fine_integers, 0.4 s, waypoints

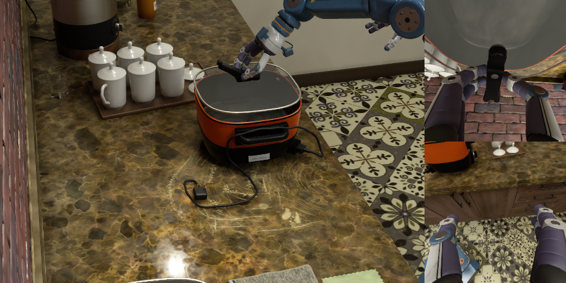R 599 -285 163, 58 54 -61, 67 -74 -2, 126, tips 0 -75 146, 12 74 147, -12 74 147. L 795 263 232, 44 48 -75, -74 68 0, 21, tips 0 18 144, 12 -20 147, -12 -21 147. Camera -19 1763 1158, 43 -71 -56, -85 -52 0
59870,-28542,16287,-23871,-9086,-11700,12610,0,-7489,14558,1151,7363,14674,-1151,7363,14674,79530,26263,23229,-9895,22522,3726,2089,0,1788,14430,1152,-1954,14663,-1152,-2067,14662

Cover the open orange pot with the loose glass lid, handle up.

59794,-28607,16309,-23874,-9079,-11716,12610,0,-7487,14559,1151,7360,14675,-1151,7360,14675,79539,26336,23454,-9932,22500,3741,644,0,-1575,12398,1152,1020,13276,-1151,953,13291
